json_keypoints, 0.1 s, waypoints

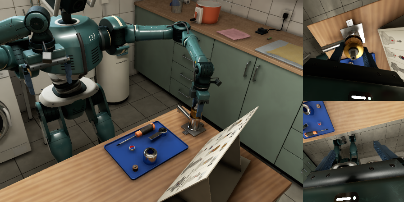R 351 -207 366, 0 0 -100, 0 -100 0, 110. L 499 361 111, 0 -1 -100, 88 -48 0, 51. Base. Camera 1101 -419 821, -63 53 -57, 62 78 5
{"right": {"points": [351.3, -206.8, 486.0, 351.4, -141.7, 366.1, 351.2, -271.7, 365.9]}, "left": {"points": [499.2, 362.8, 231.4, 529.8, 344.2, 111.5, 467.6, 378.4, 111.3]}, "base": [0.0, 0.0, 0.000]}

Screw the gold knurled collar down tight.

{"right": {"points": [350.9, -206.5, 486.2, 351.0, -141.3, 366.3, 350.9, -271.3, 366.1]}, "left": {"points": [497.6, 362.8, 231.6, 508.8, 332.3, 112.1, 488.2, 390.3, 111.2]}, "base": [0.1, 0.2, 0.000]}
